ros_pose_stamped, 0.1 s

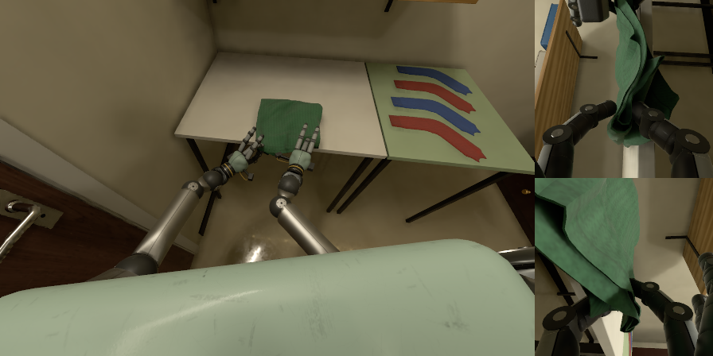R 616 -227 783, 87 -49 -9, 9 -2 100, 0, tips 0 -11 145, 23 78 145, 0 7 148, -23 78 145. L 619 -35 770, 55 -83 2, 3 0 -100, 12, tips 0 15 145, 23 -102 129, 0 -15 147, -23 -102 129. Base. Head -6 59. Camera 121 -7 1363, 51 -6 -86, -11 -99 0
right_pose: {position: {x: 0.6162, y: -0.2271, z: 0.7830}, orientation: {x: 0.632, y: 0.380, z: 0.336, w: 0.586}}
right_gripper: {position: 0.0004}
right_thumb: {thumb_x: 0.0000, thumb_y: -0.0107, thumb_z: 0.1452}
right_index: {index_x: 0.0230, index_y: 0.0779, index_z: 0.1455}
right_middle: {middle_x: 0.0000, middle_y: 0.0075, middle_z: 0.1478}
right_ring: {ring_x: -0.0230, ring_y: 0.0780, ring_z: 0.1452}
left_pose: {position: {x: 0.6187, y: -0.0353, z: 0.7698}, orientation: {x: -0.194, y: 0.673, z: -0.680, w: 0.216}}
left_gripper: {position: 0.0115}
left_thumb: {thumb_x: 0.0000, thumb_y: 0.0146, thumb_z: 0.1453}
left_index: {index_x: 0.0230, index_y: -0.1024, index_z: 0.1287}
left_middle: {middle_x: 0.0000, middle_y: -0.0147, middle_z: 0.1467}
left_ring: {ring_x: -0.0230, ring_y: -0.1021, ring_z: 0.1291}
base: {forward: 0.0000, left: 0.0000, turn_left: 0.000}
head: {pan: -0.110, tilt: 1.026}

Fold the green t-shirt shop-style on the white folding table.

right_pose: {position: {x: 0.6162, y: -0.2270, z: 0.7831}, orientation: {x: 0.632, y: 0.380, z: 0.336, w: 0.586}}
right_gripper: {position: 0.0000}
right_thumb: {thumb_x: 0.0000, thumb_y: 0.0231, thumb_z: 0.1230}
right_index: {index_x: 0.0230, index_y: 0.0778, index_z: 0.1455}
right_middle: {middle_x: 0.0000, middle_y: -0.0413, middle_z: 0.1066}
right_ring: {ring_x: -0.0230, ring_y: 0.0783, ring_z: 0.1449}
left_pose: {position: {x: 0.6185, y: -0.0351, z: 0.7734}, orientation: {x: -0.194, y: 0.673, z: -0.680, w: 0.216}}
left_gripper: {position: 0.0019}
left_thumb: {thumb_x: 0.0000, thumb_y: 0.0086, thumb_z: 0.1453}
left_index: {index_x: 0.0230, index_y: -0.1025, index_z: 0.1286}
left_middle: {middle_x: 0.0000, middle_y: -0.0097, middle_z: 0.1467}
left_ring: {ring_x: -0.0230, ring_y: -0.1020, ring_z: 0.1290}
base: {forward: -0.0002, left: -0.0001, turn_left: 0.000}
